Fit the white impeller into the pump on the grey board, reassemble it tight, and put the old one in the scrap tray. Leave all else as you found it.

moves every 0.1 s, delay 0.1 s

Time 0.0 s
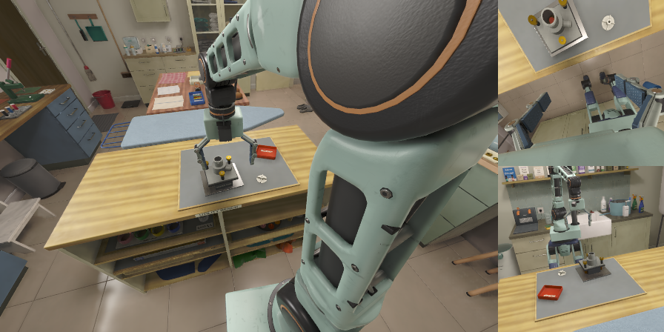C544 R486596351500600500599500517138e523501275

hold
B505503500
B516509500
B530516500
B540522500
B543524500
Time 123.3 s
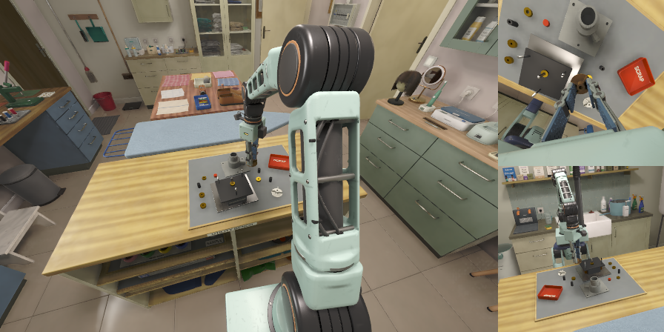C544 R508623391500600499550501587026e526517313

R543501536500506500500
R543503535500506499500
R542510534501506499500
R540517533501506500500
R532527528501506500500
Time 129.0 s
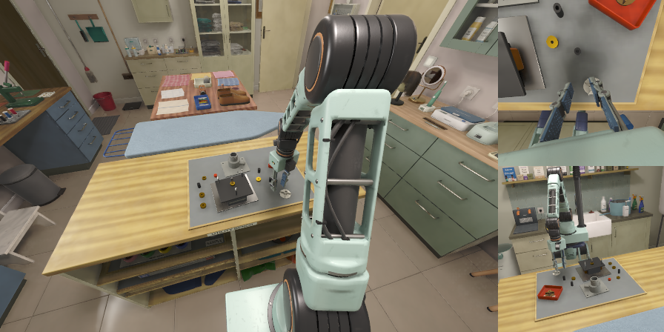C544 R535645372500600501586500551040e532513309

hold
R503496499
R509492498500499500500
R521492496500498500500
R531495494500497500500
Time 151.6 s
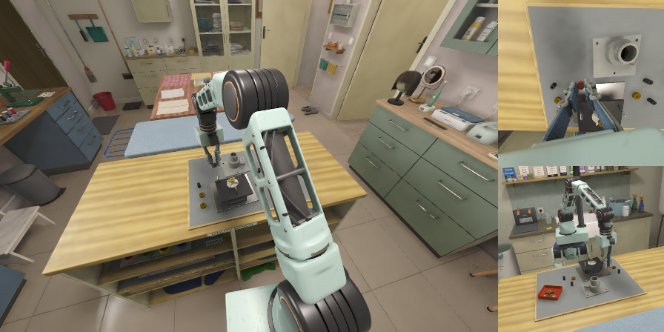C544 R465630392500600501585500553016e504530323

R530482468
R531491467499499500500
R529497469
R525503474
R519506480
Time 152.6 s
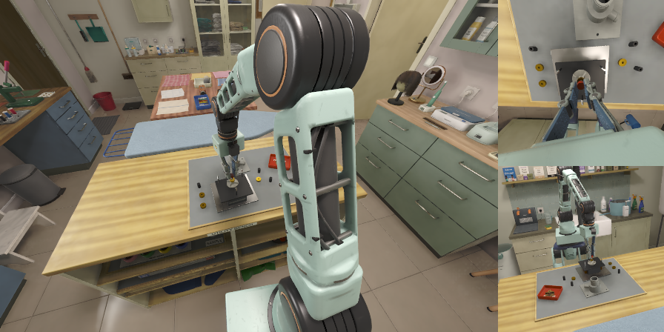C544 R485626371500600500585500553016e517512303

hold
R500501500
R500503500
R501504500
R501505500
R500505500
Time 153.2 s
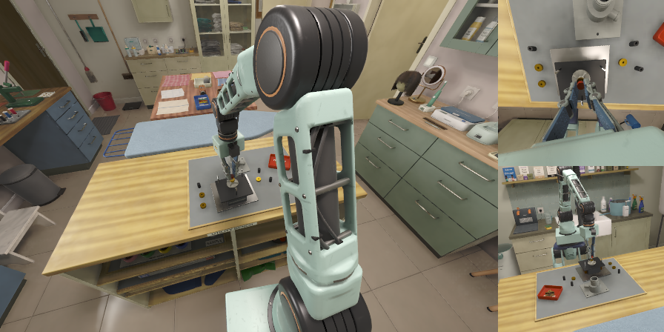C544 R485627371500600500585500553016e517512303

R500506500
R500505500
R500505500
R500505500
R500506500
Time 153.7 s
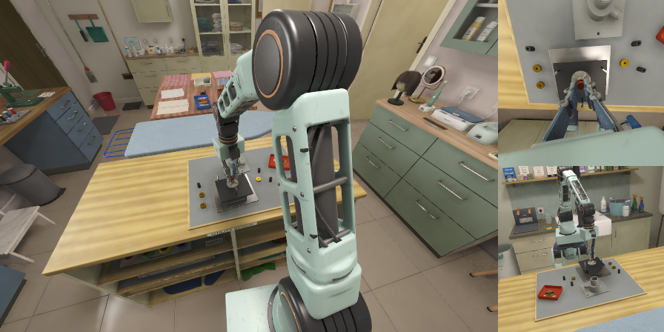C544 R485630371500600500585500553016e517512305

R500507499
R500509499
R500501501
R500501500
hold
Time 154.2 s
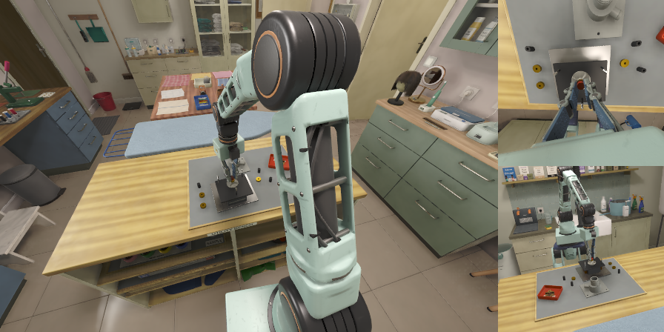C544 R485630371500600500585500553016e517513305

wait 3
R500500499
R500499499
hold
hold
R500499499500500500512
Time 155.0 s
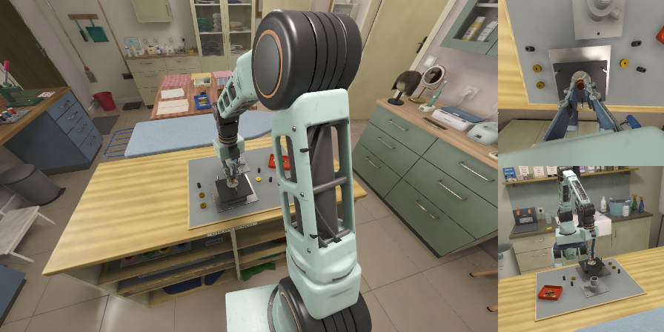C544 R485630371500600500585500553016e517513305

hold
hold
hold
hold
hold
R500495500
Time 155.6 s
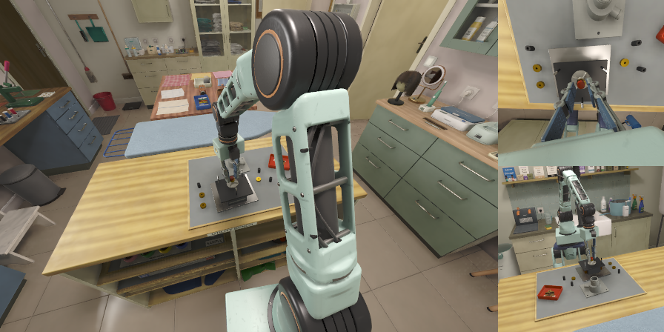C544 R485630371500600500585500553028e517512304

R500490501
R500487504
R500487510
R500490522499499500500
R499494533500499500527
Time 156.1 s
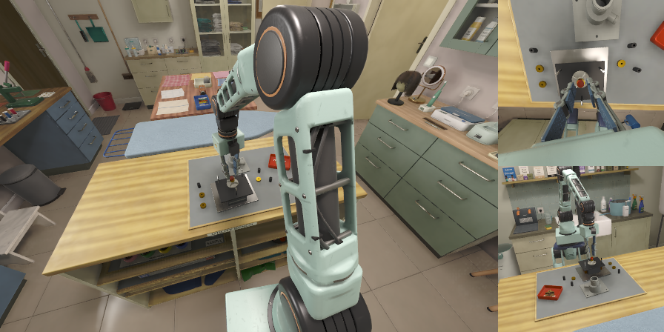C544 R485625373500600500585500553028e517512304

R498498543500499500500
R498500548500499500500
R498502551
R498504551501499501500
R498507546501498501500
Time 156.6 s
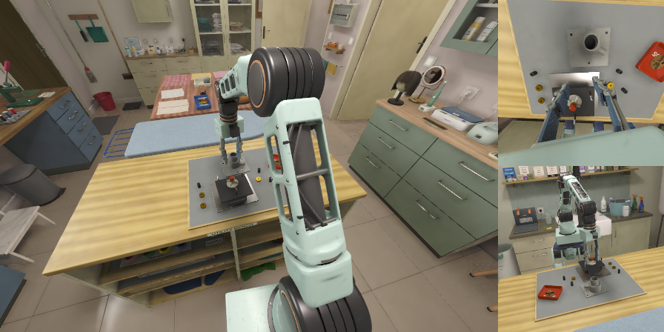C544 R484623396500600499584500555055e514524320

R498510541
R498514532
R499516522
R500513512501499500500
R500509505
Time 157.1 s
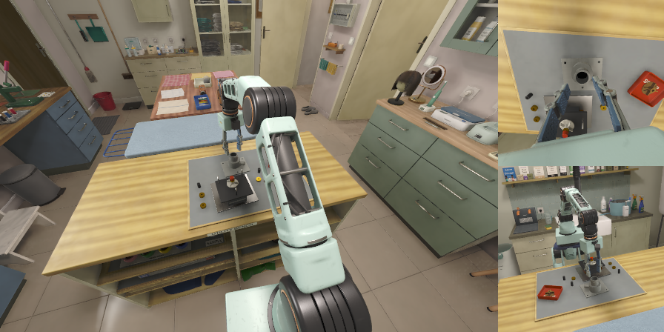C544 R483630415500600499583501556055e511542335

hold
hold
R499499500501500500500
hold
hold
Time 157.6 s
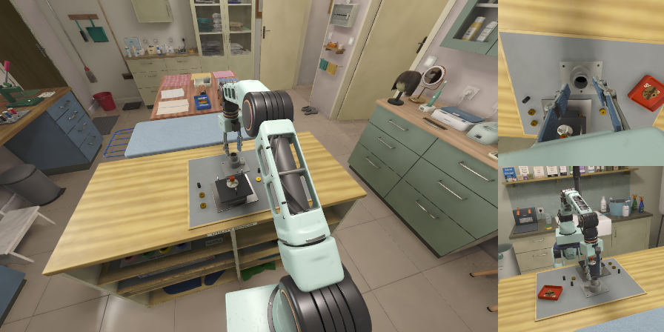C544 R482632417500600500582500557055e511544336

R501505500
R501510500
R500515499
R500516500
R500514500
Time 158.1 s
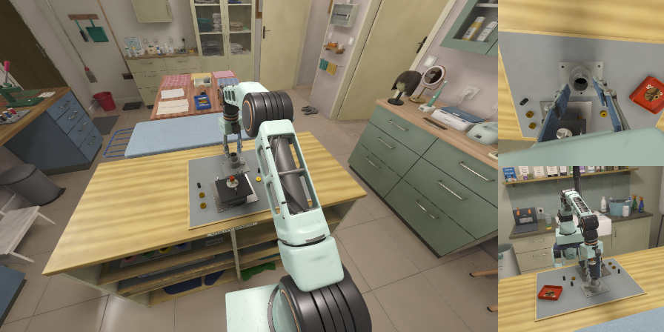C544 R483637417500600500582500557055e511545337

R500510500
hold
R500501500
R500500500500500500477
hold
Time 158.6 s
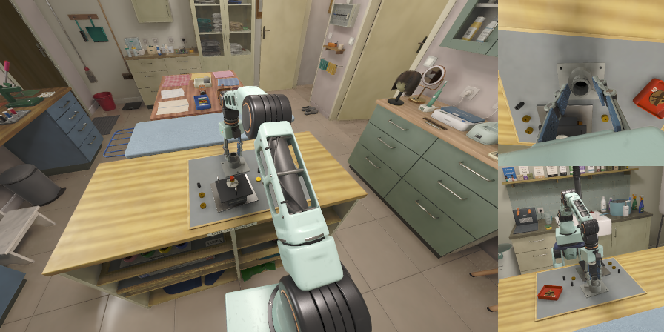C544 R483640417500600500582500557055e511546337

hold
hold
hold
hold
R500500500500500500492
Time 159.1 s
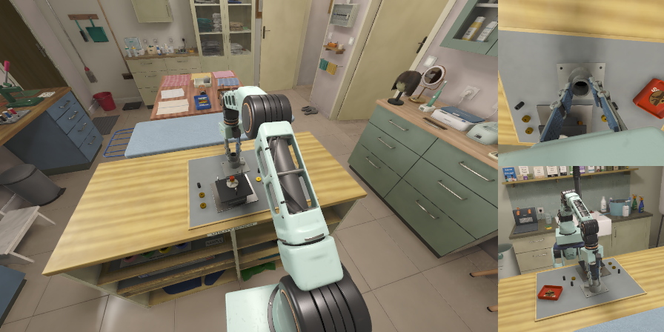C544 R483640417500600500582500557038e511546337

hold
hold
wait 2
R500495500
R500489500
R500480500
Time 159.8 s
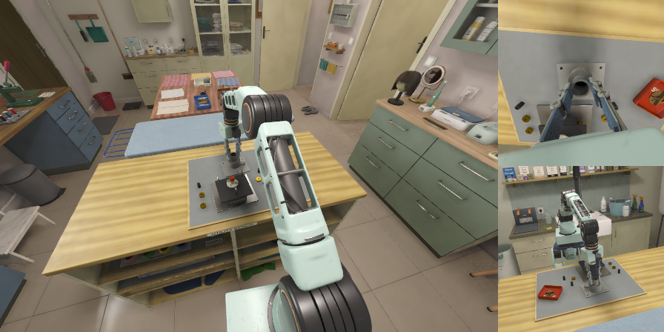C544 R483639417500600500582500557038e511546337

R500472499
R500464496
R500458491
R500458480
R501461470
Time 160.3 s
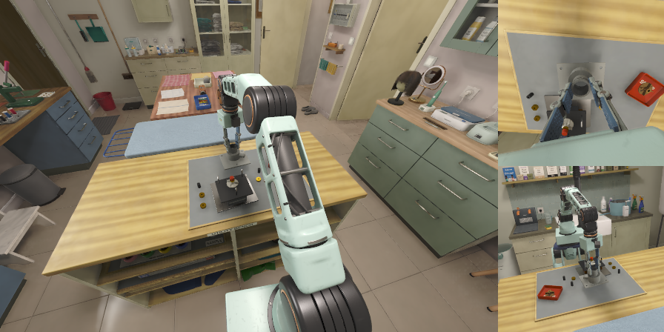C544 R483621414500600500582500557038e512535330

R502470460
R502480454
R502489454
R502495457
R502499459
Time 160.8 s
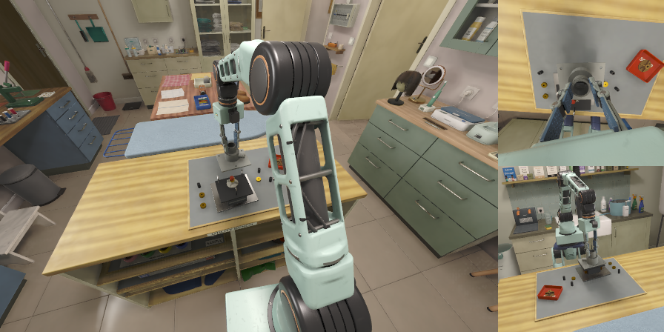C544 R484609394500600501582500557038e516519314

R501501459
R501503464
R501505472
R501506483
R500505491
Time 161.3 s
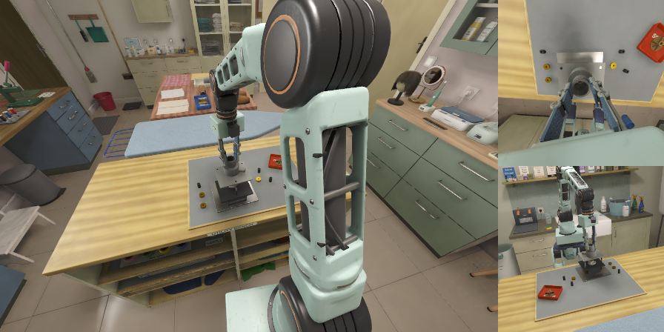C544 R485610374500600501582500557038e519509299

R500503497
hold
hold
R500500500
R500502500
R500504500
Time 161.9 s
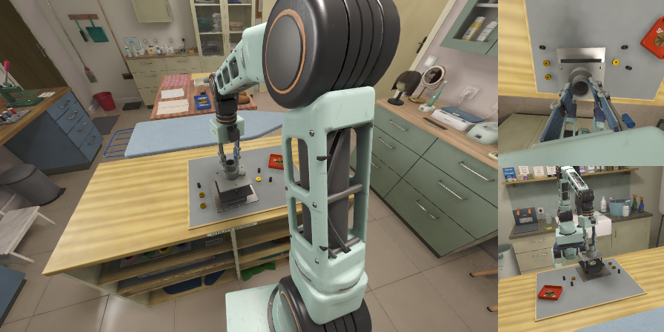C544 R485612371500600500582500557038e520509298

R500505500
R500505500
R500505500
R500505500
R500505500
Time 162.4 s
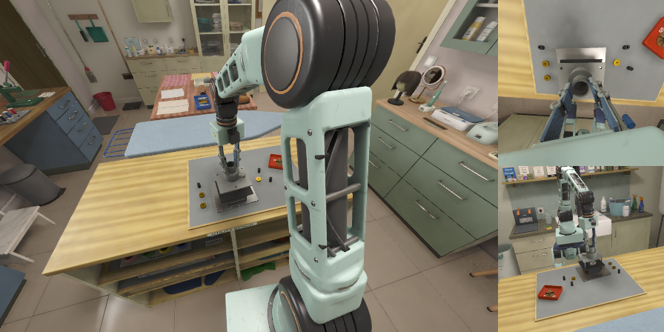C544 R485614371500600500582500557038e519509299

R500505500
R500506500
R500506500
R500505500
R500504500
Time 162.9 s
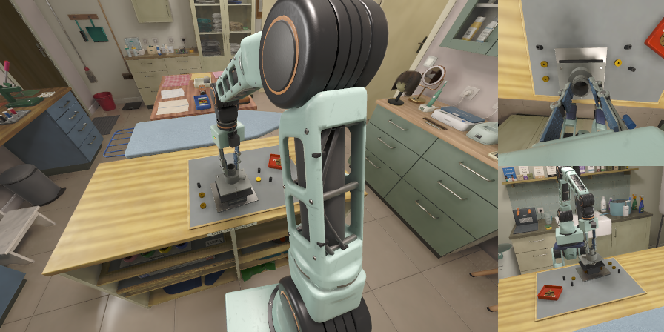C544 R485618371500600500582500557038e519510300

R500505500
R500505500
R500505500
R500505500
R500506500
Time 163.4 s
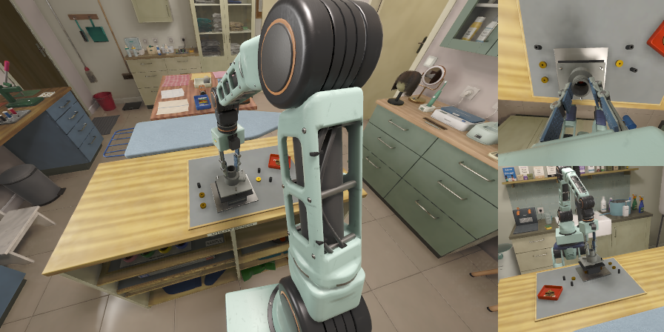C544 R485620371500600500582500557038e518510301

R500505500
R500505500
R500505499
R500505499
R500505500
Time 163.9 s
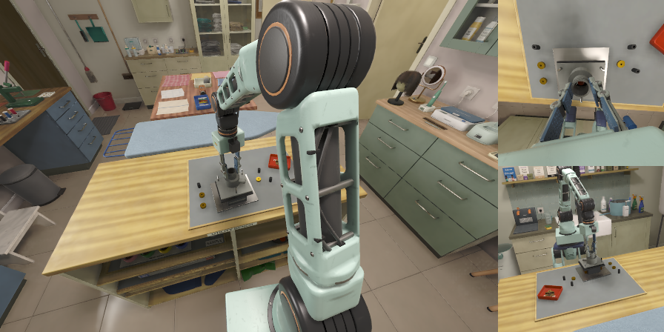C544 R485624371500600500582500557038e518511302

R500505501
R500504500
R500502500
hold
hold
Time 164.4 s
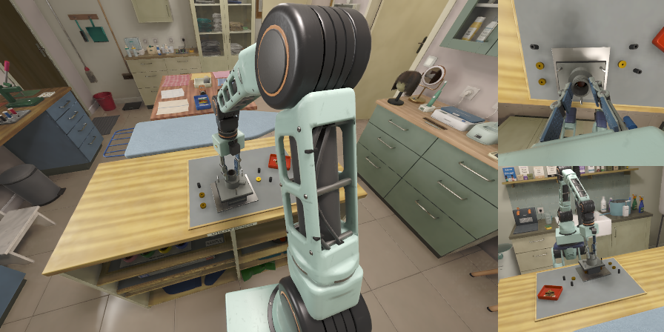C544 R485626372500600500582500557038e518512303

R500501500500500500517
hold
hold
hold
hold
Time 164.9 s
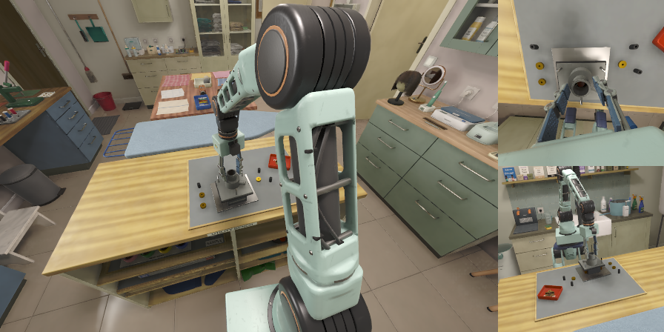C544 R485626371500600500582500557055e518512303

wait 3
R500495500
R500489500
R500483500
R497480500
R487484502500498499500
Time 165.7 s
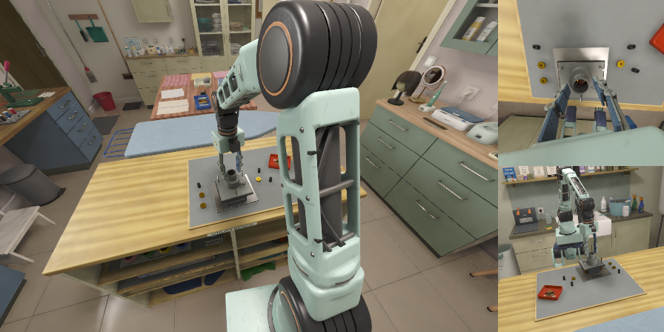C544 R485622371500600500582500557055e518511301

R475490505500496499471
R463496508500495500500
R454499509500494500500
R450505510500493500500
R450512510500493500500
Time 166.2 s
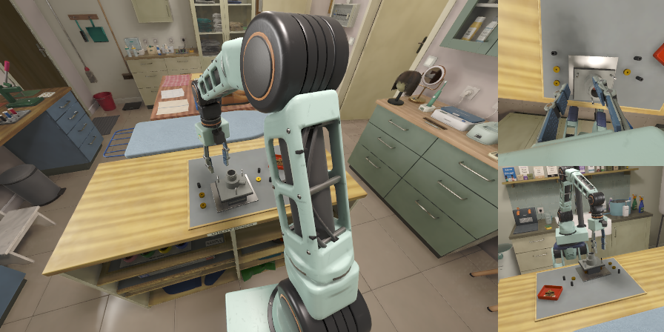C544 R466616375501600500577500564055e509516308

R455522509500493501500
R462531508501493501500
R472539506501493501500
R481542503500494501500
R491538502501495501500
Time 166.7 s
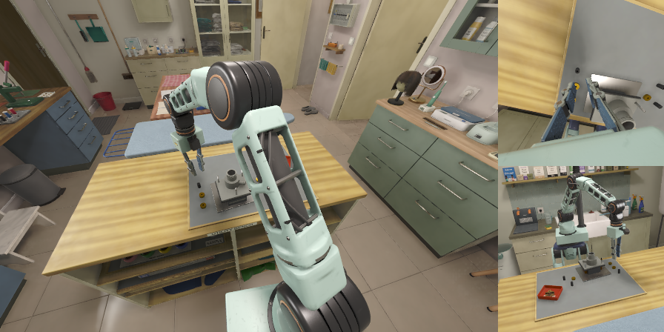C544 R446632379501600499568500573026e498530319

R496530501501496501500
R499519501501497501500
R500512501
R501506500500499500500
hold
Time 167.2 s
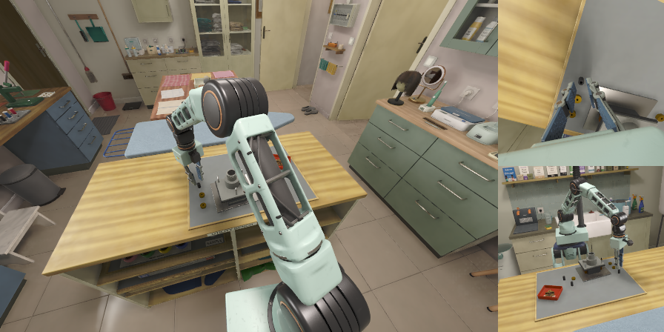C544 R444644379500600500564500577026e496533321

hold
hold
R500503500
R500507500
R500511500
R500513500
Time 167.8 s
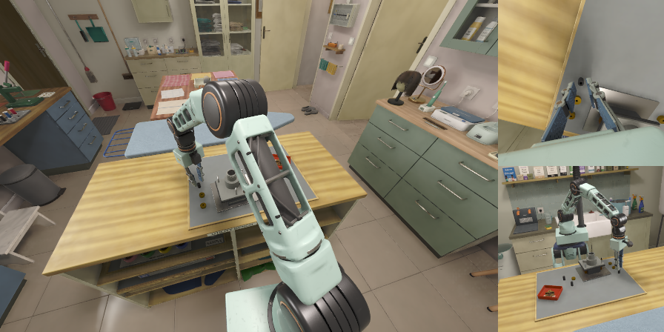C544 R444646379500600500563500578026e495534322

R501511500
R500507500
R500503500
hold
R501500500500500500482
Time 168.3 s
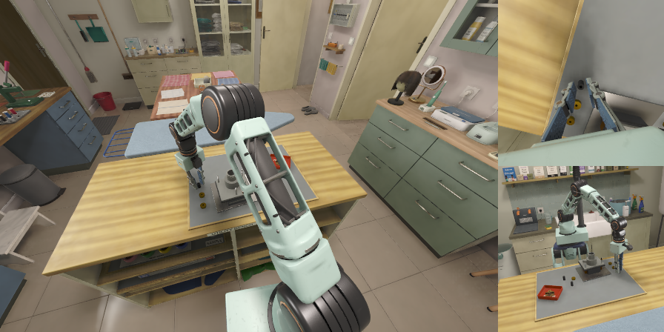C544 R444651379500600500563500578026e494536323

hold
R500500500
hold
hold
hold
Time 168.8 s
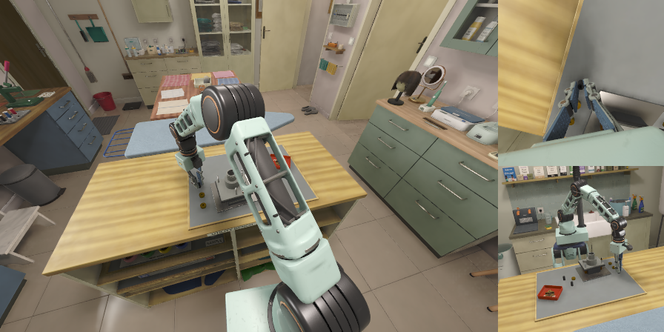C544 R444651379500600500563500578014e495536323

R500500500500500500494
hold
hold
R500495500
R500488500
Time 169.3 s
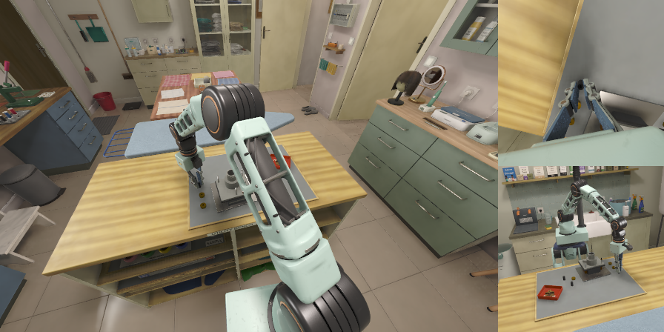C544 R444651379500600500563500578013e495536323

R500479500
R500471500500498500500
R503461499500495500500
R507455499500492500500
R516453497500490500500
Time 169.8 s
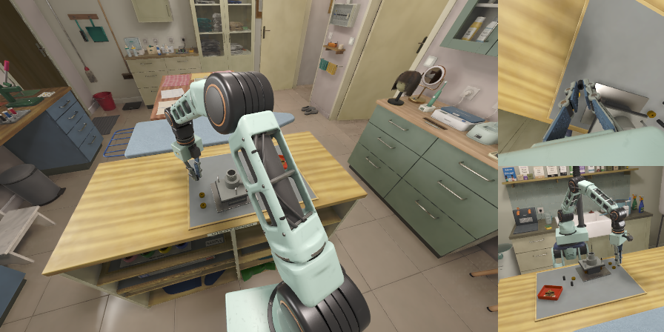C544 R446632379500600501558499582013e499528318

R525457494499489500500
R535467492499489500500
R540481491500490500500
R536494492500492499500
R529502493499494499500
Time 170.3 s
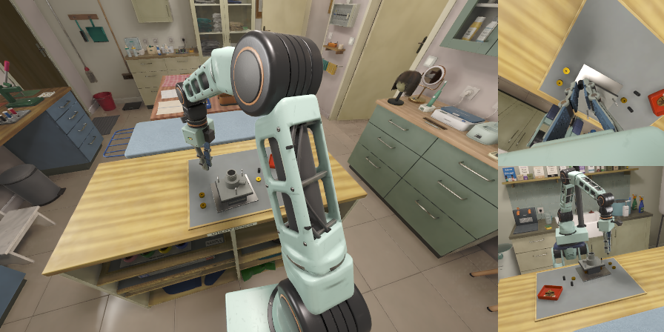C544 R462618376499600501542499591013e510517310

R517507496499496499500
R508507499500497500500
R502505500
hold
hold
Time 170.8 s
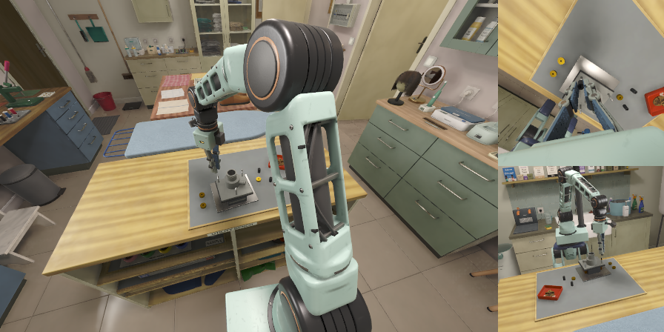C544 R469620374500600500537500593013e515515308

hold
R502503499
R505506498
R504507498
R502507499
R500505500
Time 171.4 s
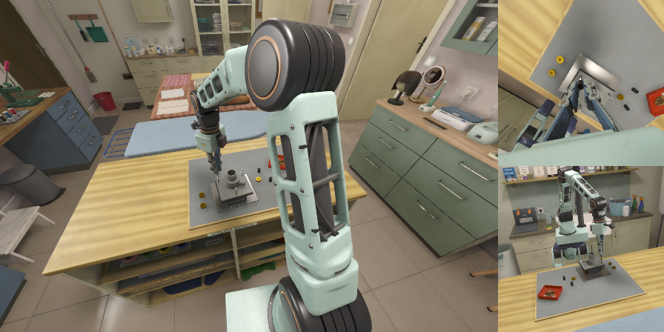C544 R470623373500600500537500593013e515515308

hold
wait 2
R500500500
R500502499
R500504499
R500505500
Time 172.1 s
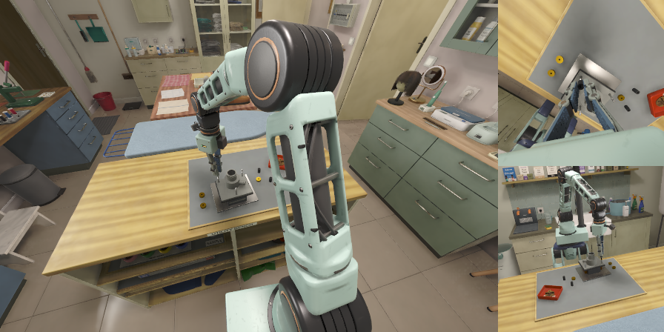C544 R470624373500600500537500593013e515515309

R500506500
R500506500
R500505500
R500505500
R500506500
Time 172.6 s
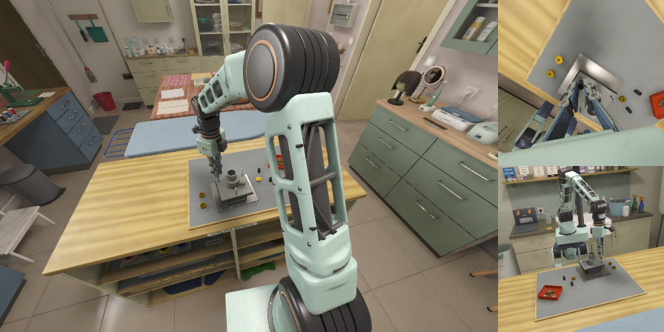C544 R470627373500600500537500593013e514516310

R500506500
R501506500
R501505500
R500506500
R500500500
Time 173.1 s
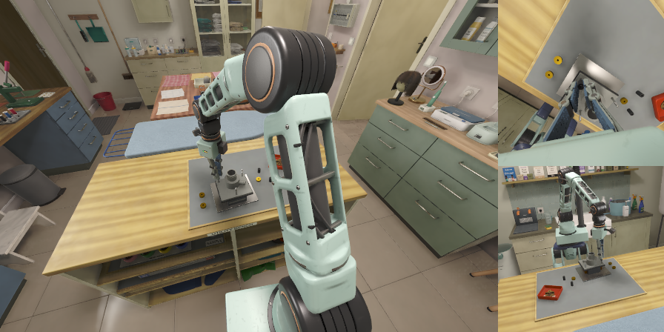C544 R470629374500600500537500593013e514517311

hold
hold
hold
R500500500
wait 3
R500501501
R500502501
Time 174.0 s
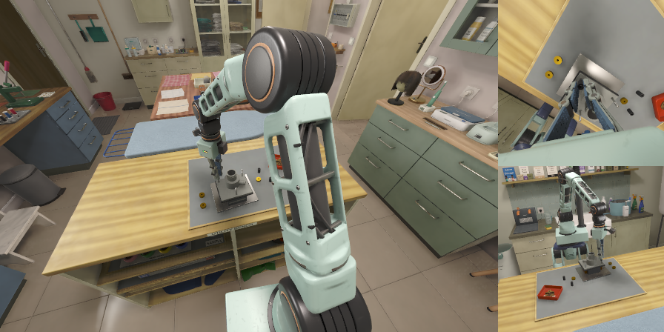C544 R470629373500600500537500593013e514517311

R499502500
R500502499
R501502498
R501501500
R501501501
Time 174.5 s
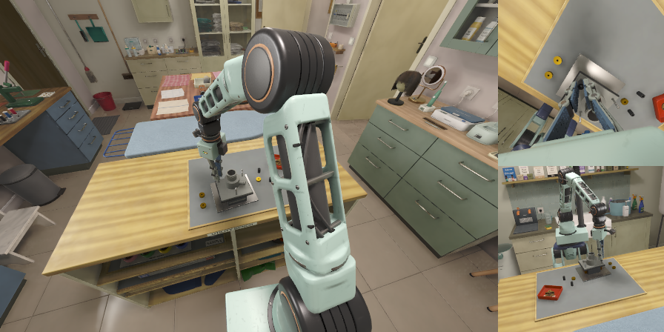C544 R470630373500600501537500593013e514517311

hold
R499501501
R499502500
R499502498
R500502498
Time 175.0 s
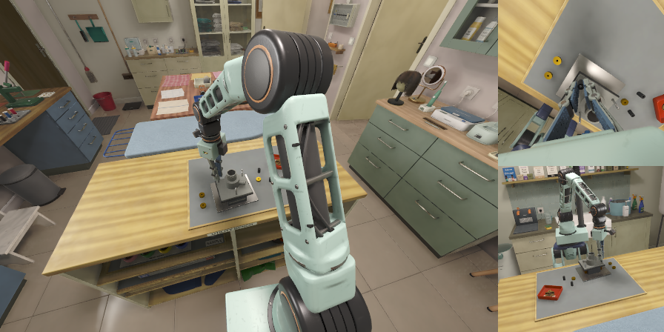C544 R470631374500600500537500593013e514517311

R501501500
hold
hold
hold
R500501500
R500503500
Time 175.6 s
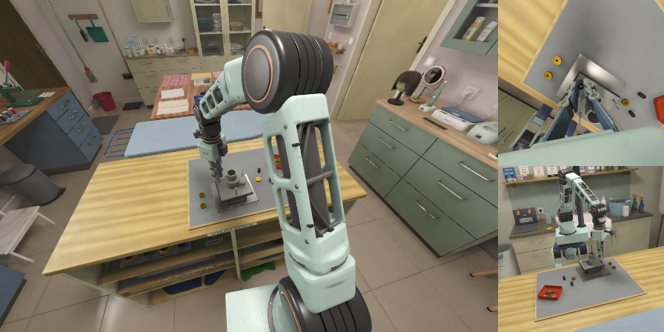C544 R470632373500600500537500593013e514517311

R500504500
R500505500
R500505500
R500505500
R500504500
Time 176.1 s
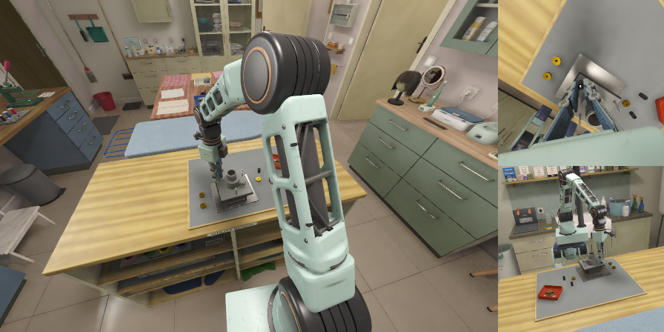C544 R470634373500600500537500593013e513518312

R500504500
hold
hold
R500501500500500500513
hold
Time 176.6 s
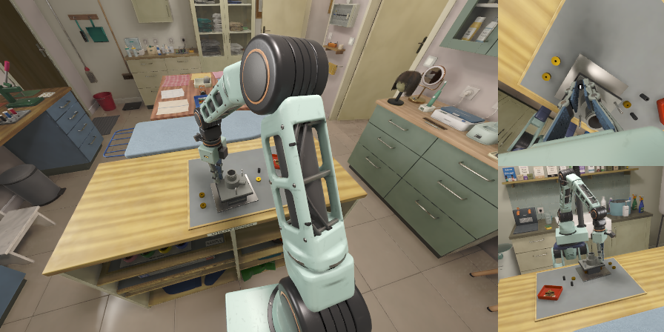C544 R470635373500600500537500593013e513518313

hold
hold
R500500500
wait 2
R500495500
R500488500
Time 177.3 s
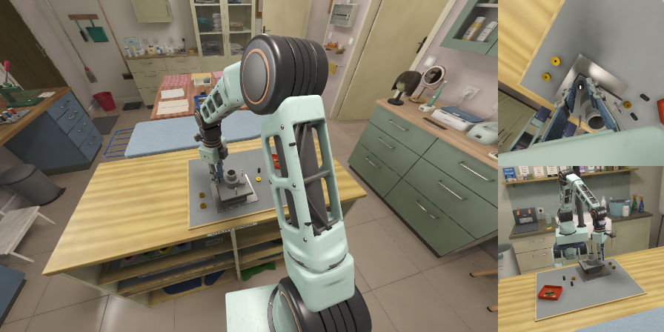C544 R470635373500600500537500593026e513519313

R500479500
R499474499500499500500
R490477496499496499500
R480487492499493499508
R467500489500490500500
